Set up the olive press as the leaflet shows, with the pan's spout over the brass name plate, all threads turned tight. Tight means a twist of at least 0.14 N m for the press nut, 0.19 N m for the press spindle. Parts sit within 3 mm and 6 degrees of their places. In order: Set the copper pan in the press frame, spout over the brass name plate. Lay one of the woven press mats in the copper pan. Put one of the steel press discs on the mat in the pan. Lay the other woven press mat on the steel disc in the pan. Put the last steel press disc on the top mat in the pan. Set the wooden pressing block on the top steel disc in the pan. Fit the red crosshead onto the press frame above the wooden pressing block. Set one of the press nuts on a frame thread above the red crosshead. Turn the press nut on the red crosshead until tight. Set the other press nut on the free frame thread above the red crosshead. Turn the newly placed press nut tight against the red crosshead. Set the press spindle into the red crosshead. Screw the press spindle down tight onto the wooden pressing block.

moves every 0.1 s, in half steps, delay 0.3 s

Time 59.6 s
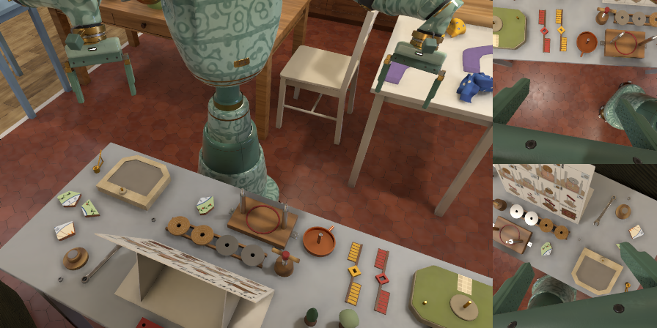C547 R415629425508594467403500476110e356589489 L595641436478593469418500557110e591608521

R500536500e502528501 L500536500e505540496
R500534500e502526501 L500534500e505538496
R499532502e502524501 L499532502503500500500e507536498
R500538503e503528502 L499538502e508542499
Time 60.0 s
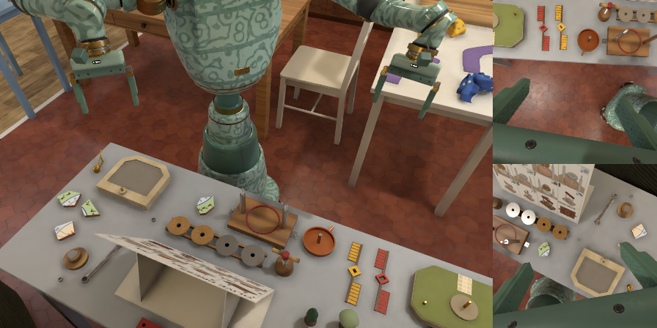C547 R415639425508594467403500476110e356597490 L595650435478593469418500557110e593619521

R500544500e503530502 L502546501500500500500e510552500
R500544500e503528502 L502544501e510552500
R500540500e503526502 L500540500e508546499
R499538502e503524502 L500538500e508542499
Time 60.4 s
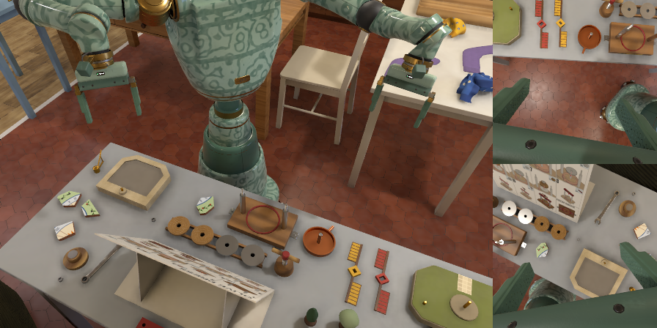C547 R415647425508594467403500476110e356603491 L595658436479593470418499557110e595629521

R499534502e503522502 L500534500e508540499
R500534500e505520504 L499534502e508540499
R502536501e505520504 L499536502e510540500
R499538502e505520504 L500538500e511542499
